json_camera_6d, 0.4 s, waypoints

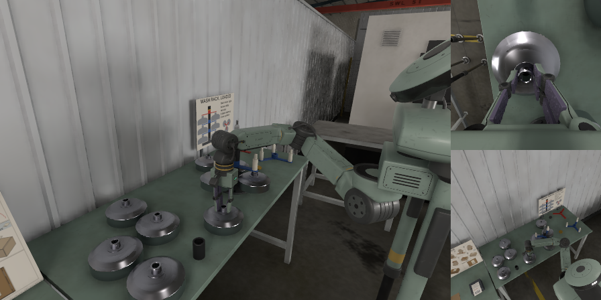R -6 203 905, -2 94 34, -88 -17 44, 28. Base. Camera 568, 2 -94 -33
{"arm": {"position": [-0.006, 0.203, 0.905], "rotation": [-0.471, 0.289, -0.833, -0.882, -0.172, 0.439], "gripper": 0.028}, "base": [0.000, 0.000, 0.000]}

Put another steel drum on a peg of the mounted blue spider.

{"arm": {"position": [-0.004, 0.201, 0.903], "rotation": [-0.287, 0.315, -0.905, -0.957, -0.133, 0.257], "gripper": 0.015}, "base": [0.000, 0.000, 0.000]}
